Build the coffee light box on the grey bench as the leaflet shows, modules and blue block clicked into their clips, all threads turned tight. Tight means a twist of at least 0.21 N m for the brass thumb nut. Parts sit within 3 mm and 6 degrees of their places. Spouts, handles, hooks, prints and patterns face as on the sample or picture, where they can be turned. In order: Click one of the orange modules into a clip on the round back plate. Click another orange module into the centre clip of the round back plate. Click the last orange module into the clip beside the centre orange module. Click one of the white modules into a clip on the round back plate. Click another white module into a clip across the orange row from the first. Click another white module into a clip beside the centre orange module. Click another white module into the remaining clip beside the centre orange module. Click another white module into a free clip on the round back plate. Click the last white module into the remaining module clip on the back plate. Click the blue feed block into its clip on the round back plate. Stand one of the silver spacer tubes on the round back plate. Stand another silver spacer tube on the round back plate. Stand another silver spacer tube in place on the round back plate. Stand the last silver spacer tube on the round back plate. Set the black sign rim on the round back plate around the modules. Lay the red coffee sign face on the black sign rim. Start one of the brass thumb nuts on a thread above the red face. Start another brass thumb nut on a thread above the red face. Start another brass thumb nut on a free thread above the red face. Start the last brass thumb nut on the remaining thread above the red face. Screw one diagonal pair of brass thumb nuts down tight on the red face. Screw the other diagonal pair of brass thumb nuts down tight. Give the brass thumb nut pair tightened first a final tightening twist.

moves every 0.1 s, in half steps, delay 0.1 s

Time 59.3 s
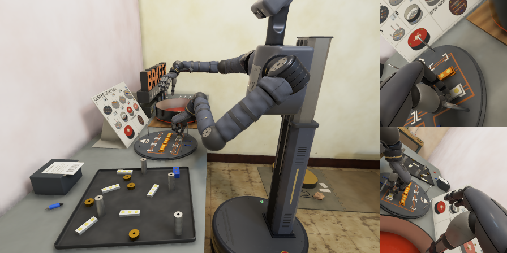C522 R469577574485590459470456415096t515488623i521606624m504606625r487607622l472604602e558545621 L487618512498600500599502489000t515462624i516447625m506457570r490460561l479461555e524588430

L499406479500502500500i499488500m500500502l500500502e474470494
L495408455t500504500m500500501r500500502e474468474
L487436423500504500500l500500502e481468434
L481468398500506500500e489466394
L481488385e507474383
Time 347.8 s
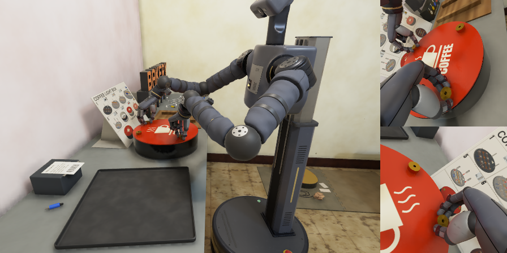C522 R445604517499600499408498461018t517530624i523561624m505563625r490542556l478542551e522575584 L492604470499600501543501410020t515471624i524436625m505437624r490458556l478459551e536566377

R496500505500578500500 L502500504500576500500t500480493i499510497r500498499
R498500506501574498500 L505500504500572500500t500477492i498511496m500508497
R498500506501568498500 L506500505500568500500t500475491i498513496r500499500
R499500507503564500500 L506498505501564498500t500474490i498514495m501508496
R499500507503548500500t500514496i499495499m500493498 L508498503500548497500t499487496i500507498m501503498
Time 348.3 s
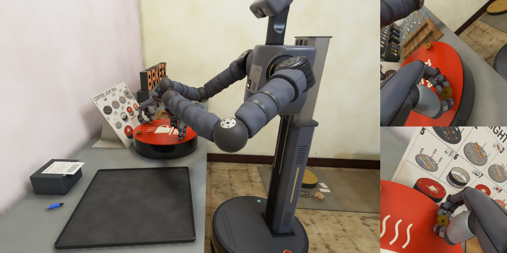C522 R445604517498600500404498529018t517530624i523561624m505563624r490542556l478542551e519581571 L492604470500600502478502402018t517470624i523435625m505440624r490457556l478458551e529563382

R501500506501522498500t500501500i500501500m500500501 L509498502498524499500t499500500i501500500m500499500
R502500507501506498500t500499500i500502500m500502500 L509498502t499502500i500499500m499497500
Rt501498500i500503500m500503500 Lt499502500i500497500m499496501
Rt500498499i500503500m500504499 Lt499501499m500497500
Rm500502500
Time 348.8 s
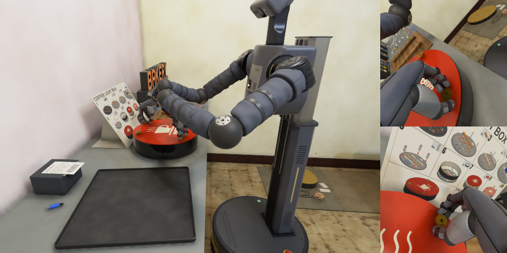C522 R445604518498600501410498544024t518526624i523564624m505566625r490542556l478542551e518582565 L492603471501600502463502407025t517474624i524433625m505436624r490457556l478458551e526563386

Ri500501500
Rt499500500i500499500 Lt500499500
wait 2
R497500498500458500500 L498502499500458500500
R495500496500414500500t498503500i500500501m501497500r501498510l501497508 L498502499500416500500t499501500i500503500m501501501r500503510l501502509
R501498498500402500500t498499500i500499501m501496500 L502498497500404500500i500504500m501502501
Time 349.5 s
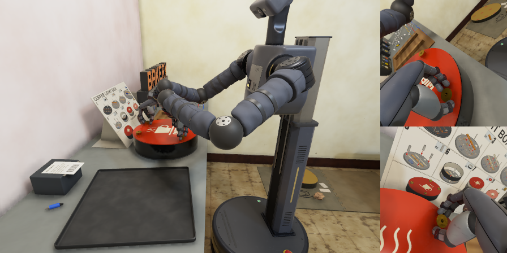C522 R444604517499600501405498532026t517524624i523564624m505567625r490542556l478542551e518581568 L492604471501600501475501403026t516475624i524432625m505435624r490457556l478459551e528563384

R502498501500408500500i500498501m501496500r500499508 L503498500500408500500i500504500e543530475
R499500502499440502500t499500500m500499500l500500502 L499500502502440501500i500504500m500499500l500500502
Rt500511498i500497499m500497499r500500499 L497500498502478501500t500498500i499500500m500501500e513518500
Rt501522495i499492497m499493497r500500497l500500498 L498500496500496500500t500489498i499504499m500505498r500500498l500500498
R498500499498502499500t502530490i498489496m499489495l501500497 L500500500498502499500t501479495i498509497m500510496r500500497
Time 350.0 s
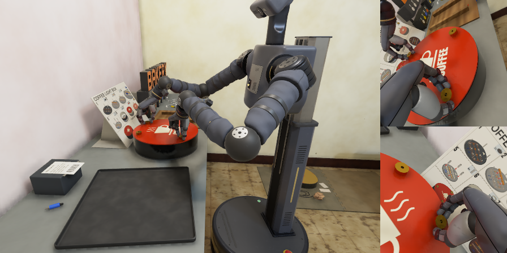C522 R444604517498600500405498469023t515524624i523562625m506563625r490540566l479539559e522577581 L492603471499600502537502407025t516475624i524436625m506435625r490460566l479461560e537568377

R497500500498522499500r500500497 L500500500498522499500t502474491i498513495m499513494l501500497e495506509
R497500500500544500500t503528490i498489496m500488495r500500497l501501497 L500500500500546500500t502480494i499510497m500511496r500500497
R497500500502554501500r500500497 L500500500500554500500t501479493i499511497m500512496r500500497l501500498
R497500500502552501500i499489496r500500497l500500498 L500500500500550500500l500500498
R497500500500534500500r500501497l500500498 L502500501500532500500t497477492i498513496m500513495r500500497l500500498
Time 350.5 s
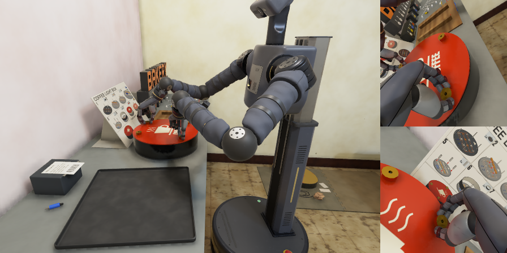C522 R444604517499600500400499495019t513528624i523560624m507562624r490540561l479540555e521579576 L492603470500600501511501401018t519470624i524437625m506437625r490460562l479461556e534568380

L502500501500512500500t496476491l500500498
Rt508528490i498491497m499487494r500501498l500501498 Lt495476491r500499497l500499498
Ll500499498
R499500502500504500500 L500500500500504500500
R499500502500520500500t509528490r499501499l500501499 L500500500500520500500t494476491r500499499l500499498
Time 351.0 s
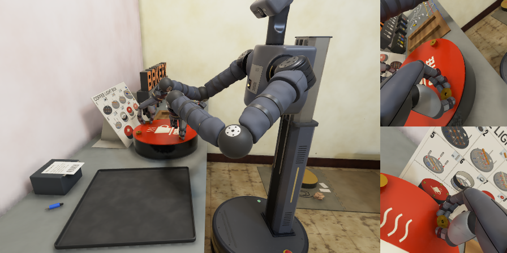C522 R444604517499600500400499510018t512528624i523559624m507562625r490541557l479541552e520580573 L492603471500600502497502400017t521470624i524438625m506438625r490459558l478460553e533568382

R499500502500540500500e488502473 L502500501500538500500
R499500502502546501500 L502500501500546500500t492476490r500499499l500499499
R499500502502542501500t508523493i499493497m499489495r500501499 L502500501500542500500t495481493i499510496m500509496
R499500502500526500500t503509498i499497499m499495498r500501500 L503500500500528500500t496492498i500504499m500503499
R499500502500510500500t500499500i500501500m499500500r500499500 Lt499501500i500499500m500499500r500501501
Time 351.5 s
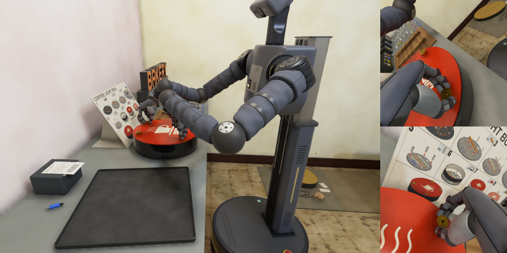C522 R444604517498600501408498539018t512528624i523559624m507563625r490542556l478542551e518581566 L492603471500600502467502406017t522470623i524438625m506439625r490458556l478458551e528567387

Rt501498500i500503500m500501500 Lt498502500i500498500m500498500l500501500
Rt501498500i500504500m500503500 L500500500t498503500i500497500m500497500
Rt501497500i500504501m501504500 Lt499504500i500496500m500497500
Lt499503500m500497500
Ri500502500r500501500
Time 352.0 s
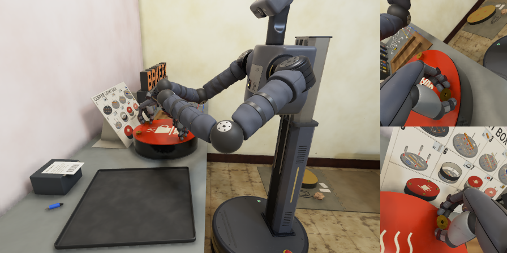C522 R444604517498600501410498543026t512524624i524563625m507566625r490541556l478542551e517581565 L493604471500600502462502407024t522474624i524434625m506435625r490459557l478459551e528567387

Rt502501500i500503500m499501500r500500504l500498504 Lt497500500i500499500m500498500r500500502l501500501
Ri500504500r500499504l500499503 Lt495500501i500499500m500498500r500499504l501501505
Rt502502500r500499507l501498506 Lt495500501i500499500r500500505l501501504
Rt502501500
Rr500500504l501499504 Ll500500502
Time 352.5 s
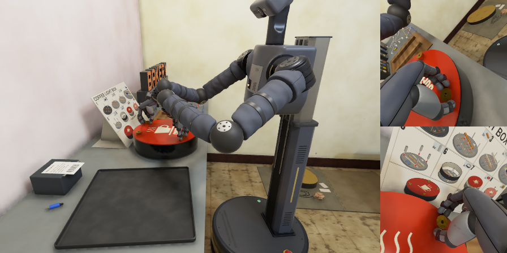C522 R444604517498600501410498543030t514524624i524568625m507568625r490540561l478540555e517581565 L493603471500600502462502407029t517476624i524432625m506432625r490459561l479460555e528567387

R500498500500496500500r500500502 L500500500500496500500r500500502
R500500500500468500500 L498500499500468500500l500500502
R500500500500438500500t500501500 L498500499500436500500r500500502
R502500501500424500500 L500500500500424500500l501500502
R502500501500420500500t500499500i500498500m500497500r500500501 L502500501500422500500t499496500i500503500m500503500r500500502l501501502
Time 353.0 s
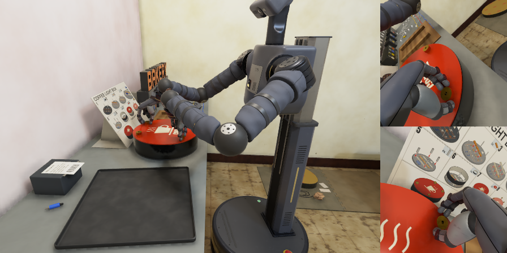C522 R444604517499600501402498521030t515524624i524568625m506568625r490540565l479539559e519581570 L492604470500600501487501401029t516476625i524432625m506431625r490459564l478460557e531568383

R502500501498414499500i500496500m500496500 L500500500500416500500t499494500i500504500m500504500
R500500500497410500500m500496500 L498500499500412500500i500504500m500504500l500500501
R500498500498438503500i500496500m500496500e502476532 L500500500503438500500t500499500i500505500m500504500
R499498502499476502500i500496500m500496500 L502500501503474500500t501497499i500501500m500501500
Rt500506499i500499499m500499499 L500500500t503485495i499505498m500505498r500500498l500500498
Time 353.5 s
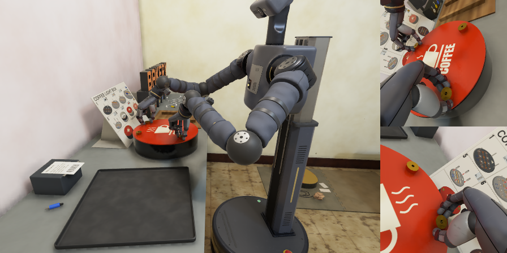C522 R444604517498600500413498450026t515523624i524564625m506564625r490540566l479539559e522575583 L492603470499600502555502417022t514473625i524436625m506436625r490459566l479461560e539571378

Rt501516497i499495499m499495498r500500498l500501498 L500500500498502499500t504474491i498509497m500509496r500500497
R502500501500520500500t502526493i498490497m499490496r500500497l500500497 L502500501498520499500t504473490i498511496m500510495l501500497
R500500500500544500500t502528491i498489496m499488495r500500497l501500497 L500500503500544500500t505472490i498513496m499511495r499500497
R497500500500554500500t503527490i498488495m500486494r500500497l501500498 L500498503500554500500t505473490r499500497l501499497
R497500500500554500500t505527490i498488496r500500497l501501498 L502498504500554500500r500500497
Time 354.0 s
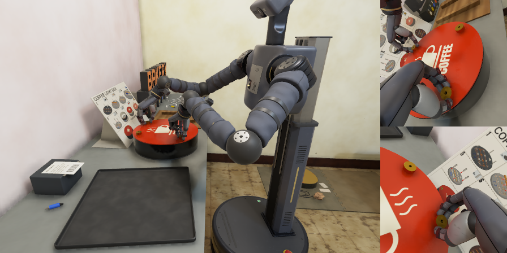C522 R444604517499600500407499463019t513527624i523560625m506562625r490540563l479539556e522576582 L492604470499600501544502410018t515470624i524436625m506438624r490459563l479461557e538570378

R498500503499552502500t508528490r500500497l500500498 L503498505500552500500t500473489i498515495m500509496r500500497l500500498
R498498503500552500500t510528490r500500497l500500498 L505498504500552500500m501507497r500499497l500500498
R499498502500548500500t512528490r500501497l500500498 L506498505501550498500t496474489l500500498
R500500500502544501500t511524493i499491497m498489496r500500498 L508498503501546498500t495478492i498514496m501505498r500500498
R500498500502530501500t506510498i499497499m499496498r500500501 L509498505501532498500t496491497i499506498m500501499r500501500
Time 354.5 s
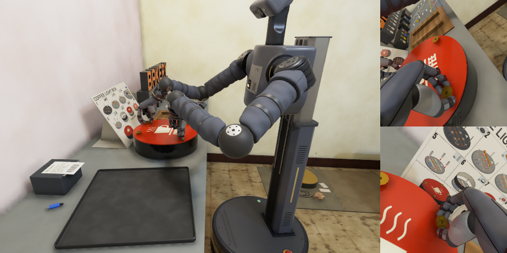C522 R444604517499600500400499509017t507527623i523559624m507560624r490540559l479540553e520580574 L491604470499600501498501400016t523469624i524434626m505441623r490459558l479460553e532567381

Rt502499500i500501500m500501500l500500501 Lt497501500i499500500m500499500r500501501l500500501
Rt502498500i500503500m501502500 Lt497503500i500498500m500496500
Rt503497500i500504500m501503500 Lt497503500i500497500m500495500
Rt503497500i500505500m501504500 Lt498502500i500496500m500496500
Rt502497500 Lt499501500i500498500
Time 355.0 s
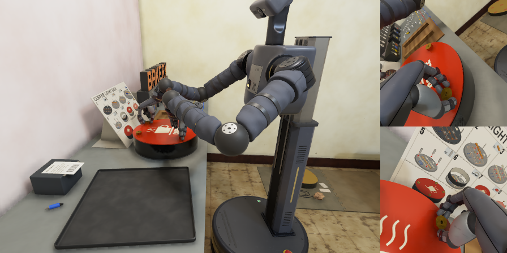C522 R444604517498600501402498522023t507524623i524561624m507562625r490540560l479540554e519580571 L492604471500600502485502401023t522473624i524432626m504438623r490460559l478460553e531567383

Ri500502500m500502500
Rt502501500i500502500m499503500r500500502l500500502
Rt504502501i500503501r500501503l500500503 Lt497501500i500501500m501498501r500500503l501501502
Rt505502501r500500504l500500503 Lt496501500m501497501l501501504
Rm500501501r500500502 Lr500500503
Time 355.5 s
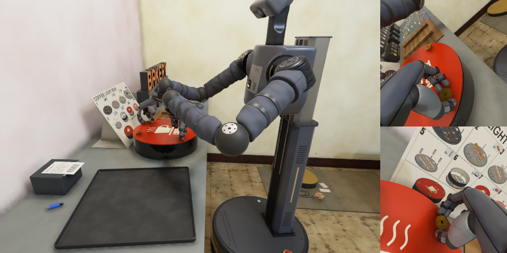C522 R444604517498600501403498522029t510523623i523566625m507567625r490540562l479540555e519580571 L492603471500600502484502401026t521474624i523430626m504435624r490460560l479460554e531567383

Rr500500502l500500502 Lr500500502
hold
R501500498500486500500t500501500
R501500498500468500500t501503500i500497500m500497500r500500501l501499502
R500500500498440499500t501505500i500495500m499494500
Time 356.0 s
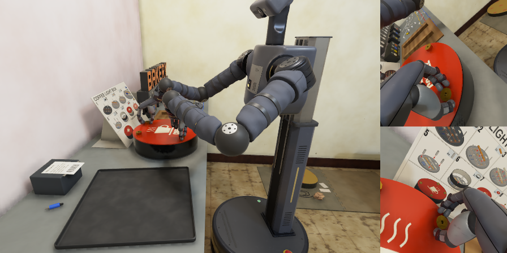C522 R444604517498600501401498514030t514524624i524568625m507568625r490540565l478540558e519580571 L492603471500600502484502401028t518475624i523431626m505433624r490460563l479461557e531567383

R502500501498418499500t501500500i500495500 L500500500
R500500503499438502500t500502500i500499500m500499500e511478544
R498500503499474502500t500510498i500497499m500497498r500500499l500501499
Rt501521494i499493497m500493496r500500497l500500497
R498498499500502500500t502527491i498489496m499489495
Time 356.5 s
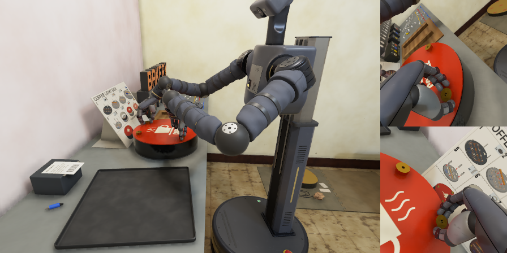C522 R444604517499600500405499469022t515526624i524562625m506563625r491540565l479539559e522576581 L492603471500600502484502401028t518475624i523431626m505433624r490460563l479461558e531567383

R498498499500522500500t503527490r499500497l501500497
R497498500500544500500t503528490i498488496m500489495r499500497l501501497 Lt499500501m501499501r500500501l500500501
R497498500499554502500
R497498500500554500500r500501497l500500498 Lt499500500
R497498500500552500500t508527490r500501497l500500498 Lr500500501
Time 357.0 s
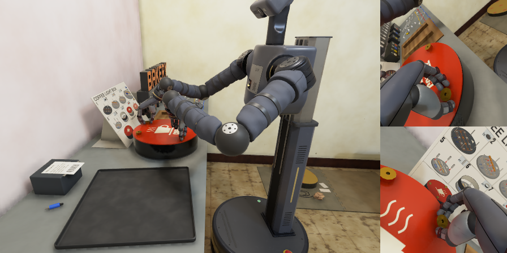C522 R445604517499600500400499499019t510528624i523560624m507562624r490540560l479540555e521579577 L492603471500600502484502401029t517475625i523431626m506432625r490460564l479461558e531567383

R496498502502552501500t511527490m499488495l500500498 Lt499500500l500500501
R498498503502550501500 Lr500500501
R499498502500546500500t513524493i499492498m499489496r500501499l500501499 Lt499500500m500499500
R497498500500532500500t506510498i499497499m499495498
Rt500499500i500501500m500500499r500500501l500500501 Lr500500501
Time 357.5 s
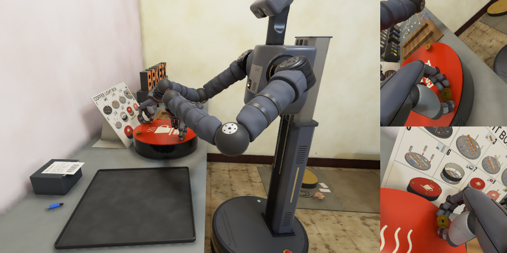C522 R444604517499600500409499541018t507528623i524559624m507563625r490542557l478540552e518581566 L492603471500600502484502401029t516475625i523431626m506431625r490460565l479461559e531567383

Rt501498500i500502500m500501500r500499501
Rt501498500i500503500m500503500
Rt502498500i500504500m500503500
hold
hold
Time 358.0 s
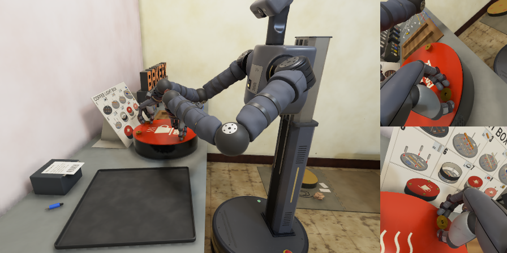C522 R444604517498600500410498543026t507524623i524563624m507566624r490541559l478540553e517581565 L492604471500600502484502401030t516475625i523431626m506431625r490460566l479461559e531567383

Ri500501500
Rt503500500i500502500m500501500r500500502l500500502
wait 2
Rt503501501i500502501m499501501r500500502l501499503
Rt504498501i500505501m499504501r500501503 Lt499502500i500498500m500498500
R502496501r500501503l501499503 L500496500t499503500i500497500m500497500
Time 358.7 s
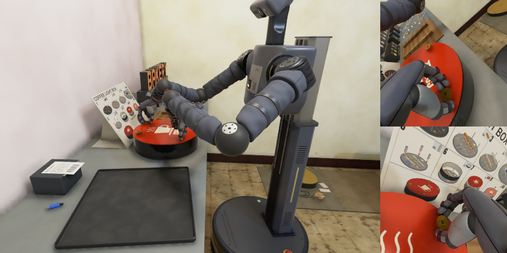C522 R444604517499600501410498544029t511524624i524567625m507568625r490541561l478540556e517581565 L492604471500600502484502401029t516475624i523431626m506431625r490460566l479461559e531567383

R502492501t503498500m500503500r500500502 L500492500
R500486500r500500502 L500490500
R500480500t501500500i500501500l500500501 L500488500
R510466500500486500500r500499501 L496480502500496500500
R523454500500470500500r500499501e501482534 L488470503500490500500
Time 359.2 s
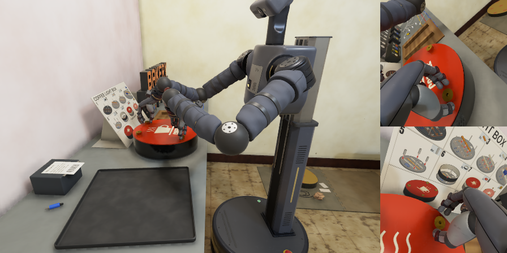C522 R444601517498600500410498544035t515522624i524571625m506572625r490541565l479539559e516580565 L492602471500600502484502401035t515478625i523428626m506428625r490460566l479461559e530566383

R537466501500452500500 L478466505500482500500
R550486501500436500500 L470470509500476500500
R557498502500430500500 L454480512500466500500
R557500502500428500500 L442492515500454500500
R557502499498428499500 L438500514500450500500
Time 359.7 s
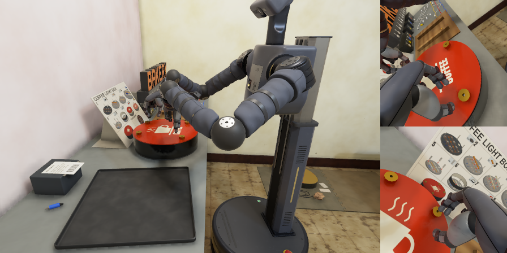C522 R455594517498600500400498496035t515522624i524572625m506572625r490540566l479539560e522578580 L485594473500600502505502400035t515478625i523428626m506428625r490460566l479461559e527563385

R557500499498428499500 L435500515499450502500
R556500501500428500500 L435500515499448502500
R556500501498426499500 L436500516500448500500
R556500501498426499500 L436500516500450500500e478492531
R556500501498428499500 L435500515499450502500e477492535
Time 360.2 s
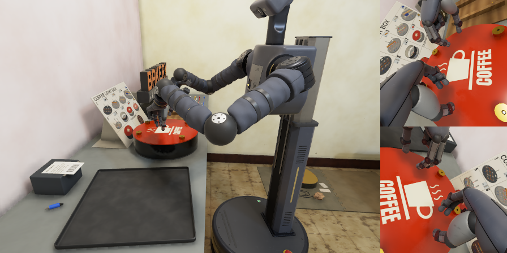C522 R471594517498600499426498433035t515522624i524572625m506572625r490540566l479539560e533573596 L467594477500600502551501414035t515478625i523428626m506428625r490460566l479461559e523562391

R556500501498428499500 L435500515499448502500e478494541
R554502500498428499500 L436502516499448502500
R554502500501428498500 L440504514499454502500
R556500501501428498500 L446506513499458502500
R554504500500430497500 L456510511499464502500
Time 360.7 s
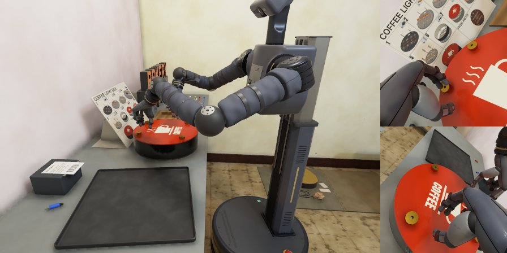C522 R487594518499600499486499401035t515522624i524572625m506572625r490540566l479539560e535569601 L449594481499600501585501447035t515478625i523428626m506428625r490460566l479461559e516560403

R548512500498436499500 L467514509502474501500
R534518499500454500500 L479516504502484501500
R517524498501478498500 L489518501499490502500
R506518499501492498500 L497512500
hold
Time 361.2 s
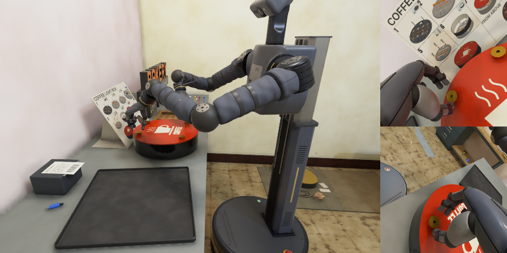C522 R497598518500600498534498406035t515522624i524572625m506572625r490540566l479539560e533571598 L440598483498600500595502468035t515478625i523428626m506428625r490460566l479461559e514561411

L500500500
hold
Rt500503500i500497500m500498500 Lt500497500i500503500m500503500
R503506500t501505499 L500506500t501493499i500503499m500503499
R508514499500502500500t500501500i500498500 L500516497501502498500t500498500i500502500m500502500
R508518499t500507499i500497499m500497499 L500522497i500501500m500501500
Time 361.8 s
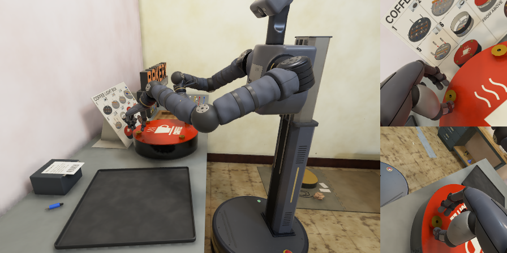C522 R498600518501600499535498406030t515525624i524569625m506570625r490540566l479539560e534571598 L440600483498600500595502468028t515474624i523431625m506430625r490460566l479461559e514561412

R503520500t500499501i500499500m500499500 L501520498
R500514500t500506499i500496499m500497499l500501499 L502514501
Rt500498501i500501501m500500501l500501500
R500502500
Ri500499500m500499500 Lt500497500i500502500m500502500
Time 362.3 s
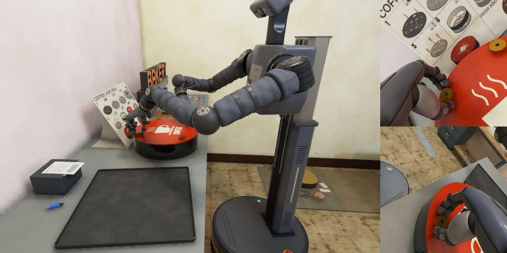C522 R499603518501600499534499406027t515525625i524567625m506568625r490540566l478539559e535572599 L440603482499600501594501467029t515475624i523431625m506431625r490460566l479461559e515563412

Ri500494500m500495500 Lt500495500i500505500m500505500
Rt500501500m500495500 Lt500495500
Rt500505499i500499500m500499500 Lt500500499i500504500m500504500
Rt501514497i499496498m500496498r500500499l501500499 Lt501491498i500503499m500502499r500500499
Rt502524493i499492497m500492496r500500497l501500497 Lt502480494i499508497m500506497r500500497l500500498
Rt502528490i498489496m499489495 Lt503470490i498512496m500510495l501500497
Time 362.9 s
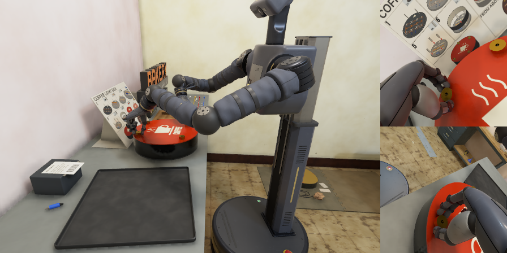C522 R499603518501600499534499406022t516527625i524563625m506564625r490540566l479540559e536572599 L440603482499600501594501467023t515473624i524436626m506436625r490460566l479461559e515563412

Rt502529489i498489496m499487494r500500497l500500497 Lr500500497
Rm499487495r500500497l500500498 Li498513496m500511496r500500497l501499497
Rt502527490l500500498 Lr500500497
Rm500488495r500500497l501501498 Lr500500497l500500498
R500498497498502499500l501501498 L497498500502502501500t503472489r500500497l500500498
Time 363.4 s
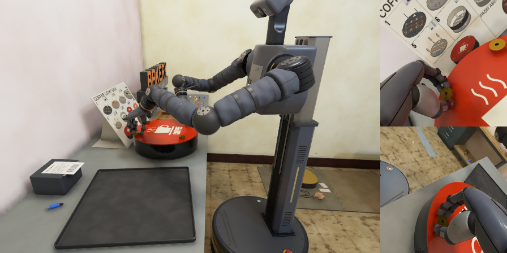C522 R499603518501600499534499406018t516530624i523561624m506563625r490540561l479540555e536572599 L441603482499600501594501467019t515471624i524437625m506438624r491460561l479460555e515563411

R500498497498520499500r500501497l500501498 L497498500502520501500
R500498497499544502500 L497498500500544500500i498512496m499510496r499499498l500499498
R498498496499554502500 L499498502500554500500
R498498496500552500500t504528489i499491497r499501499l500501498 L499498502502552501500
R495496496500534500500 L498498503502534501500t497473490r500499499l500499499
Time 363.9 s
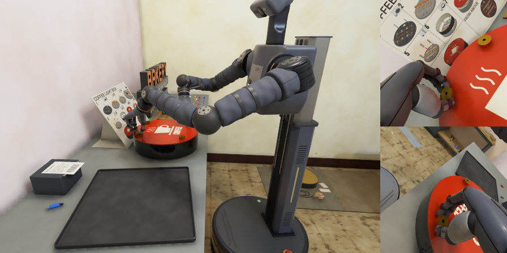C522 R499603518500600498508498400018t512530624i523560624m507564625r490541557l479541552e541571603 L441603482499600500583501444018t519470624i524436625m506438624r490460558l479460552e515562410

R495496496499514502500t508527490m499485494 L498498503502514501500
Rt509528490r500501499 Lt493473489m500508496r500499499
hold
R495498496499504502500t510528489r500501499
R495498496499520502500 L499498502500518500500t492473489r500498499
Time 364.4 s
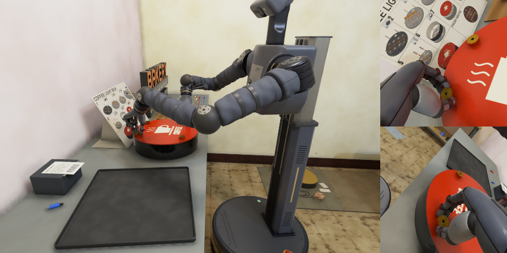C522 R499603518500600498493498400017t511530624i524559624m508565625r490542556l478542551e543571605 L441603482499600501573502432018t521471624i523437625m505439624r490459557l478459551e515562409

R495498496500538500500t511528489 L499498502500538500500
R495498496500546500500 L499498502500546500500
R495498496499544502500t510524491i499494498m498487494 L499498502502544501500t493477492i499511496m501507497
R494498498499530502500t504511497i499498499m499494498 L499498502502528501500t496490498i500505499m500503499
Rt499500500i500501500m500501500 L499498502500512500500t499501500i500499500m500499500
